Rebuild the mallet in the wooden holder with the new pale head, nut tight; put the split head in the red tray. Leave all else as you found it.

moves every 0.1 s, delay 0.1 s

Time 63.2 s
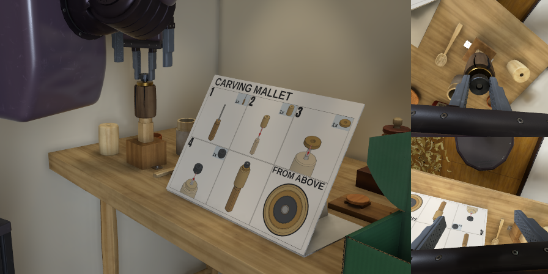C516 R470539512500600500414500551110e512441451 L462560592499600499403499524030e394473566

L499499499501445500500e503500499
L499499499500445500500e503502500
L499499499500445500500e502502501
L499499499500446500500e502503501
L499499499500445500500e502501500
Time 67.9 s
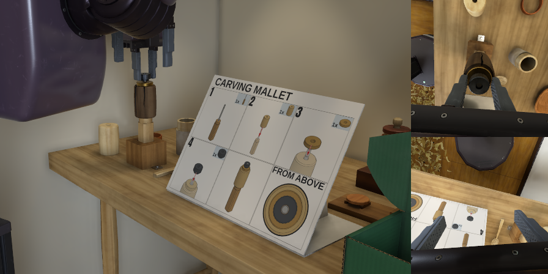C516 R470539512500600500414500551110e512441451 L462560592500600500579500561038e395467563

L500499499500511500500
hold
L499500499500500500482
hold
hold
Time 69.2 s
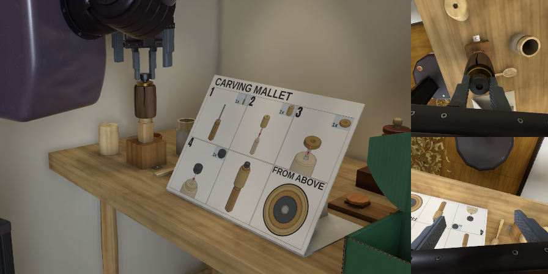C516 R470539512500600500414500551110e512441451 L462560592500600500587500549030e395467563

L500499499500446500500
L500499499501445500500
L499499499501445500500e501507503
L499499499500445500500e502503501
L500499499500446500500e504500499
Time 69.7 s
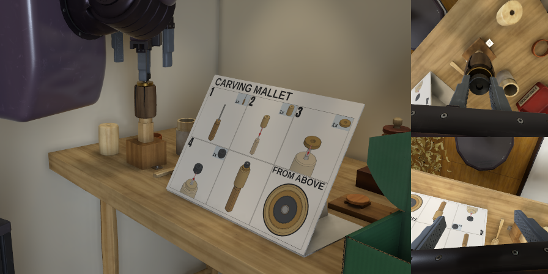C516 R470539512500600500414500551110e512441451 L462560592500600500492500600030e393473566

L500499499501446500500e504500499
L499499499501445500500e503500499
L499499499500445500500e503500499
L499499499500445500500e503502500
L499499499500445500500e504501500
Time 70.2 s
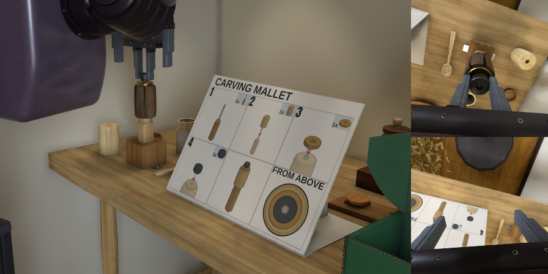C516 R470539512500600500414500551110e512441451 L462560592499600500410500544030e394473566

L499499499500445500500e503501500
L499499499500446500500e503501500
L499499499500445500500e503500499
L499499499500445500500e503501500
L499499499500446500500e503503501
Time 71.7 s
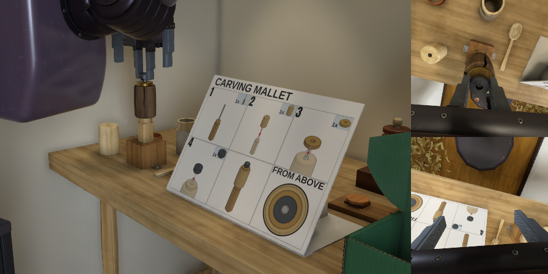C516 R470539512500600500414500551110e512441451 L462560592501600500583499444030e393473567

hold
hold
L500499498500500500500
hold
hold
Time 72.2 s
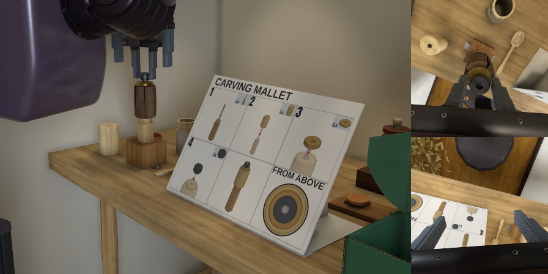C516 R470539512500600500414500551110e512441451 L462560592501600500588499452039e393474567

L499500499
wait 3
L499499499500523500500
L499499499500546500500e505490494
L500499499500554500500
L500499498500555500500
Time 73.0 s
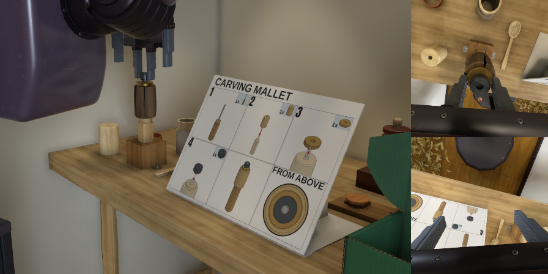C516 R470539512500600500414500551110e512441451 L462560592500600499567499425039e393472566

L499499499500555500500
L499499499500554500500e504496496
L499499499500554499500e503501499
L499500499500555500500e502502500
L499499499500555500500e503501500
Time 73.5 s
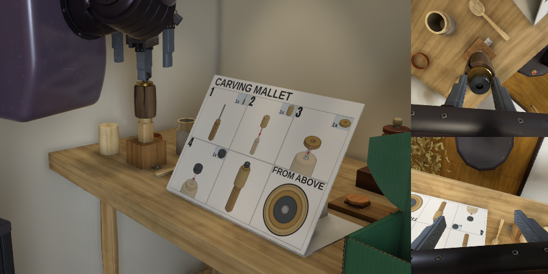C516 R470539512500600500414500551110e512441451 L462560592500600499470499405039e395468563

L499499499500555500500e503501500
L499500499500555500500e503502500
L499500499500554500500e503502500
L500499499500554499500e502501500
L500499499500555499500e502501500
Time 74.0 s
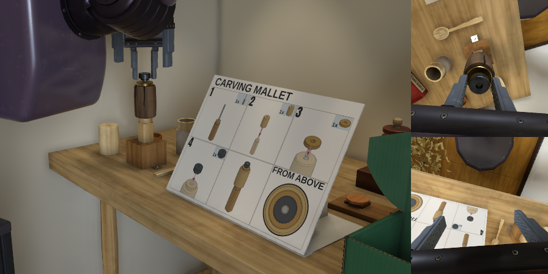C516 R470539512500600500414500551110e512441451 L462560592499600499402499478039e395468563

L499499499501555500500e502501500
L499499499501555500500e502501500
L499499499500555500500e502501500
L499500499500555500500e502501500
L500500499500554500500e502502500
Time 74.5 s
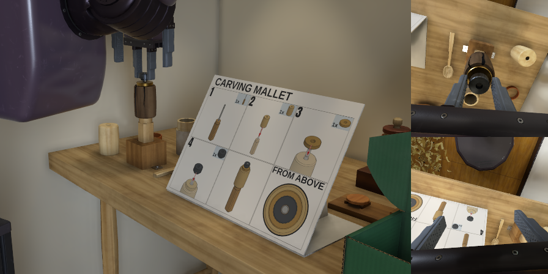C516 R470539512500600500414500551110e512441451 L462560592499600500432499574039e395468563

L499499499500554500500e502502501
L499499499500555500500e501501501
L499499499500555500500e501502501
L499500499500555500500e502502500
L500499499500554500500
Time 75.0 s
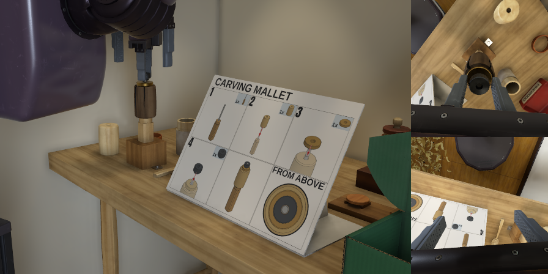C516 R470539512500600500414500551110e512441451 L462560592500600501539499592039e394468563

L500499499500554500500e504495496
L500499499500551500500
L499500498500532500500
L499499499500511500500
hold
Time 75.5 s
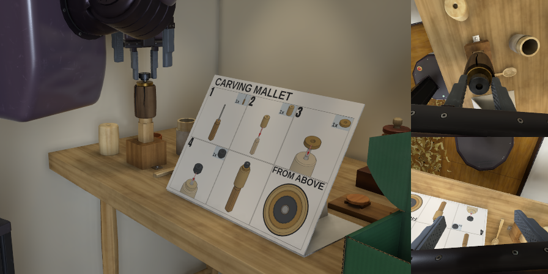C516 R470539512500600500414500551110e512441451 L462560592500600501593499537039e395465561

L499499499500500500482
hold
hold
hold
hold
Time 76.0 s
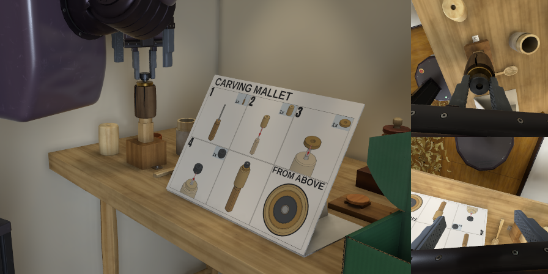C516 R470539512500600500414500551110e512441451 L462560592500600500593500536031e395465561

hold
L499499499500476500500
L499499499500453500500
L500499499500446500500
L500499499500446500500
L499499499500445500500
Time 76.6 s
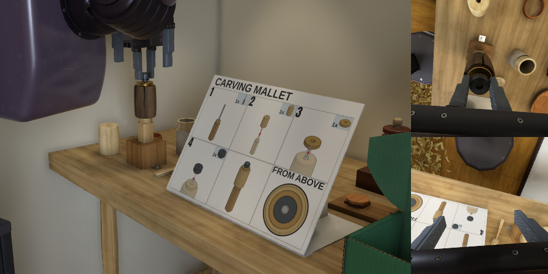C516 R470539512500600500414500551110e512441451 L462560592500600500561500580030e394469564

L499499499500445500500
L499499499500445500500e502506502
L499499499501446500500e503502500
L500499499501446500500e504500499
L500499499500445500500e504500499
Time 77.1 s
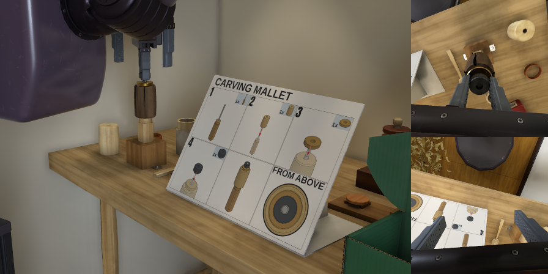C516 R470539512500600500414500551110e512441451 L462560592499600500462500593030e393473566

L499499499500445500500e504500499
L499499499500445500500e503500499
L499499499500445500500e503501500
L499499499500446500500e503501500
L499499499500446500500e503501500
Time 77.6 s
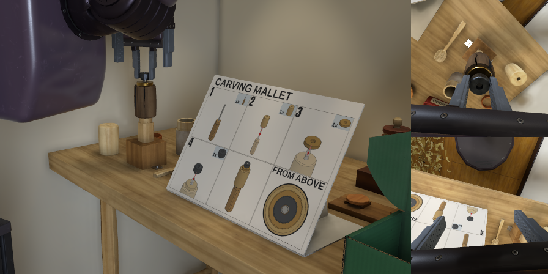C516 R470539512500600500414500551110e512441451 L462560592499600500401499514030e394473566

L499499499500445500500e503501500
L499499499500445500500e503501500
L499499499500445500500e502503501
L499499499500445500500e502503501
L499499499500445500500e502503501
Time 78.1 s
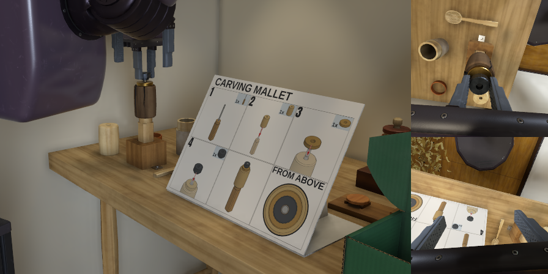C516 R470539512500600500414500551110e512441451 L462560592500600499447499415030e393473566

L499499499500446500500e503500500
L499499499500446500500e503501500
L500499498500445500500e503501500
L500499498500445500500e502501500
L499499499500445500500e502501500
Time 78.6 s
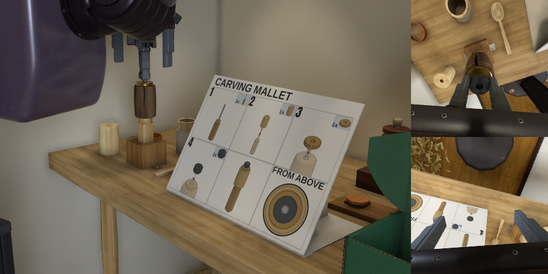C516 R470539512500600500414500551110e512441451 L462560592500600499536499407030e393473566

L499499499500449500500
L499496499500468500500
L499493499
L499487499e503490495
L499482499500500500500e504484491
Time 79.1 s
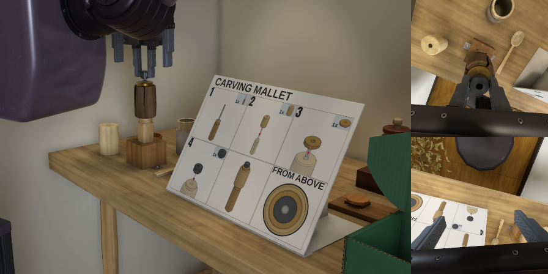C516 R470539512500600500414500551110e512441451 L462558592501600500588499452030e393472566

L500480498e504487492
L500482498e504492494
L500487499e503495496
L499493499
L499497500
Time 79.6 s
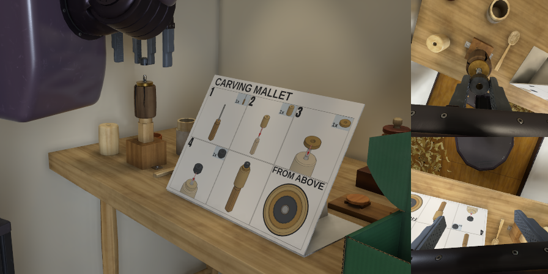C516 R470539512500600500414500551110e512441451 L462550592501600500588499452030e393467563

hold
hold
hold
L497493491500507500500
R500500499500502500493 L495487482500515500500e494487493
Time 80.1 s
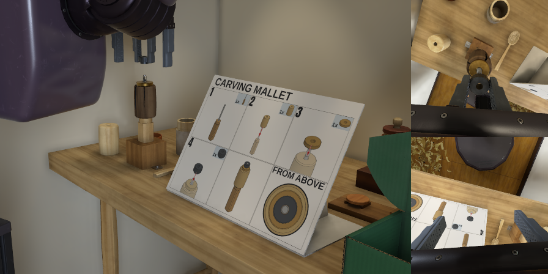C516 R470539512500600500414500551110e512441451 L462549592500600500587499451030e393467563

R503502500500511500500e510507509 L494481472501523500500e490481489
R507505502501522500479e518514516 L493477465500529500500e488479487
R512509505501535500500e517515516 L492474463500532500500e488474481
R516512507500545500484e512512513 L492474463500533500500e488474478
R517512508500550500500 L491474463500533501500e489478480
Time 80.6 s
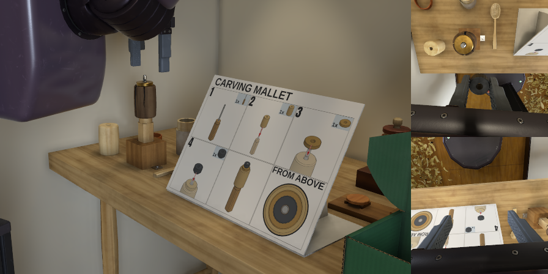C516 R474542514500600500442500581082e518446455 L458537576501600501552500415030e386456557

R516512508500551500486 L491474462499533501500e489482482
R516512507500550499500 L492474462499533500500e489483482
R516511507500547499494 L492474462500533500500
R512509505501537500500 L492474463500533500500
R508506503501525500500 L492476466500530500500
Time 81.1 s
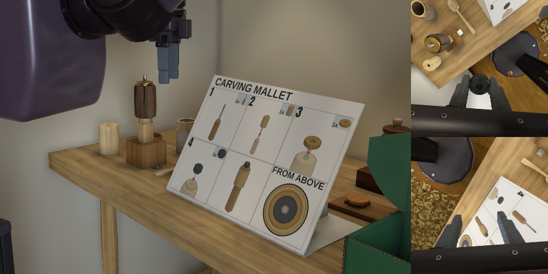C516 R483549519500600499529501596056e524452460 L454523556501600500491500400030e378445546

R504503501500513500500 L494481473500523501500
L496487481499516501500
L498493490499509500500
hold
hold
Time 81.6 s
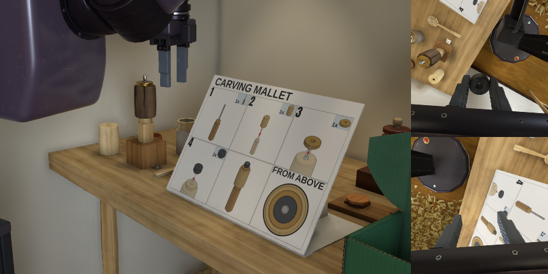C516 R485550519500600500545501589056e526454461 L452516545500600500460500409030e374441540

hold
hold
hold
R498499498
R498498498
hold
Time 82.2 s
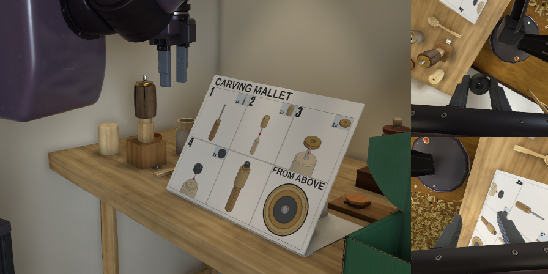C516 R485550519500600500545500589056e526454461 L452516545500600500460500408030e374441540

hold
hold
B502500503
B507499512
R499500500 B515497525
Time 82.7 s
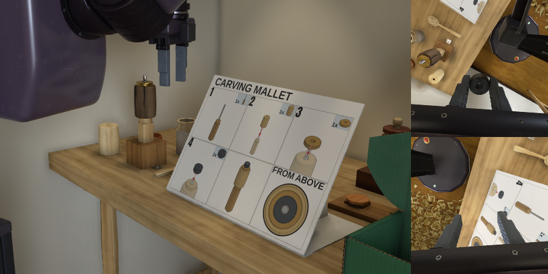C516 R484550520500600500543500590056e527454463 L451516546500600500461500408030e373441540

B523496539
B530496551
B536496560
B540495567
B543495571
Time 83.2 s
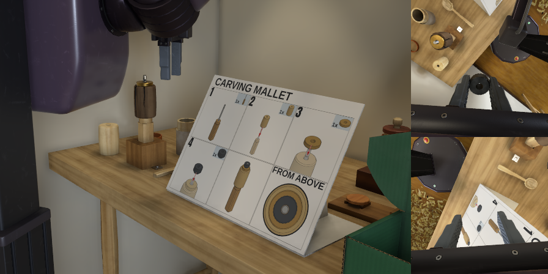C516 R482550544500600500527501596056e532454490 L445516564500600500478500403030e370441543

B543496573
B542496572
L497499498 B539496567
B536496560
B530496550
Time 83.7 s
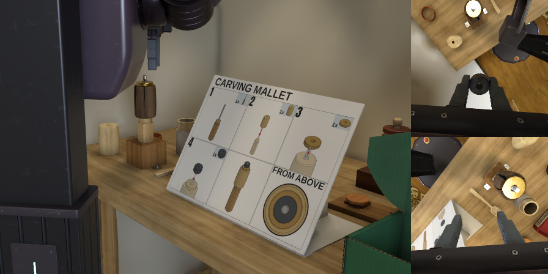C516 R468550577500600499501501600056e531454539 L427516586500600500504500400030e360441546

B523496539
B515497526
B507499512
hold
hold
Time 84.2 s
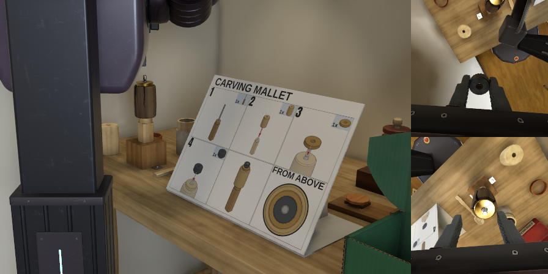C516 R461550589500600499490501600056e527454562 L419516594500600500515500401030e355441547

hold
hold
hold
hold
hold
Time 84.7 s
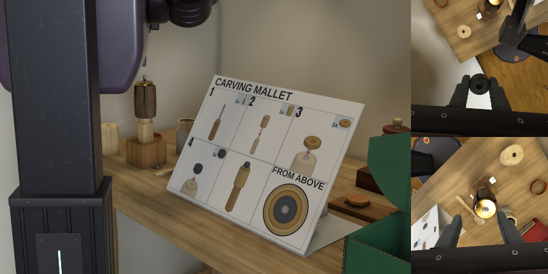C516 R461550589500600499490501600056e527454562 L419516594500600500515500401030e356441547

hold
R502506503 L500499498
R504515509
R503521508
R501523503501500500500
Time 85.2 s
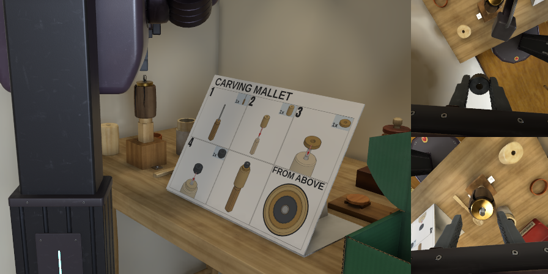C516 R462554591500600499490501600056e526455563 L419516594500600500515500401030e356441547

R500522499
R499518498
R499510498
hold
hold
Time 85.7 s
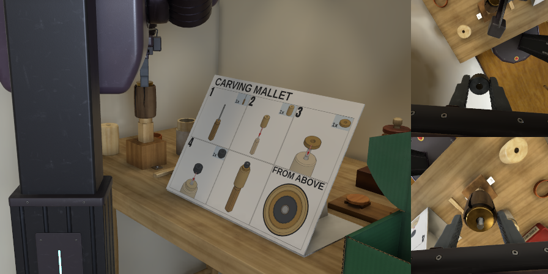C516 R462564592500600500490500600056e525459569 L419516594500600500515500401030e356441547

R500499499500500500474
hold
hold
hold
hold
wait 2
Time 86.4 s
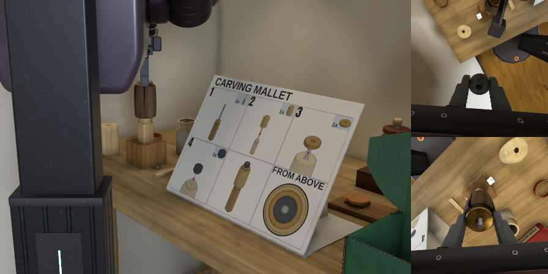C516 R462564592500600500490500600043e525459569 L419516594500600500515500401030e356441547

hold
R500488499
R500476499
R500472499e503488487
R500475502500501500500e500490489
R500483515500504500500e496495497
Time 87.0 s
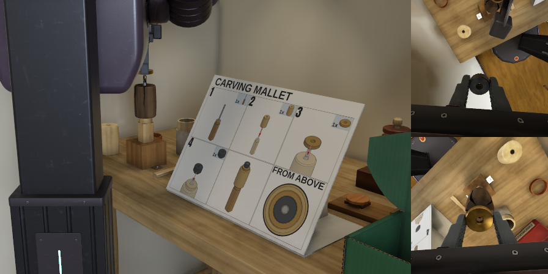C516 R462554592500600500490500600043e526456565 L419516594500600500515500401030e356441547

R501493529500507500500
R502509538500509500500
R502525540500510500500
R501535536500511500500
R501540530501511500500e490530529
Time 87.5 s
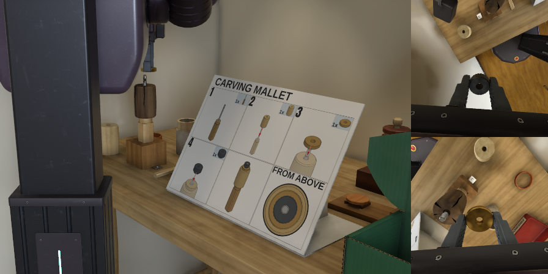C516 R463559610500600499506501600043e522458570 L419516594500600500515500401030e356441547

R502544525502511500500e493535528
R502547522501511500500e495539526
R501548519501511500500e493541524
R500550517501511500500
R500550514501511500500e493541517
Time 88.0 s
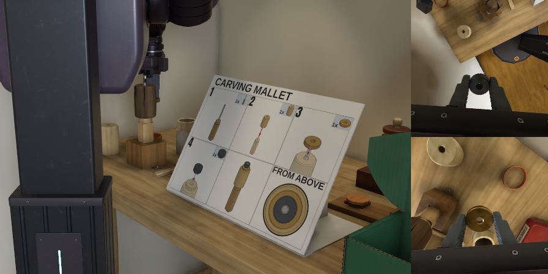C516 R464584623500600500526500596043e518476584 L419516594500600500515500401030e356441547

R500550511501511500500e491543515
R500550508501510500500e489539512
R500547505501509501500e487532509
R500537502501506501500e489524506
R500525500500503500500e492519504
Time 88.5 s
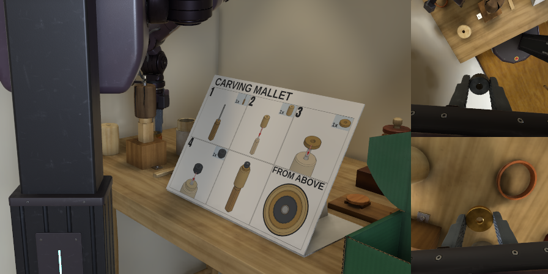C516 R464612629500600500544500590043e512498591 L419516594500600500515500401030e356441547

R500517498500501500500
R499513498501501500513
R500506499
R500501499500500500500
hold
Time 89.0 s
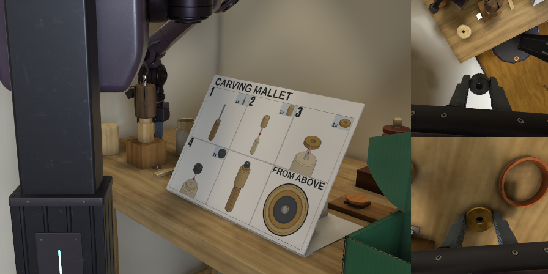C516 R464618629500600500546500589043e510503592 L419516594500600500515500401030e356441548

hold
hold
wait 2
R500487499
R500474499500499500503
R501461499500496500500
